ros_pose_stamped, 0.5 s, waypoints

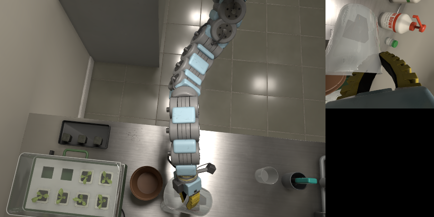R 870 -68 249, 67 16 -72, 53 58 62, 1. Base. Camera 808 -169 1185, -27 -2 -96, -9 100 1
pose: {position: {x: 0.8697, y: -0.0680, z: 0.2489}, orientation: {x: 0.394, y: 0.840, z: 0.234, w: 0.291}}
gripper: {position: 0.0005}
base: {forward: 0.0000, left: 0.0000, turn_left: 0.000}

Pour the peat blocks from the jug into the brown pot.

pose: {position: {x: 0.8739, y: -0.1016, z: 0.2506}, orientation: {x: 0.439, y: 0.751, z: 0.382, w: 0.312}}
base: {forward: -0.0002, left: 0.0000, turn_left: 0.000}
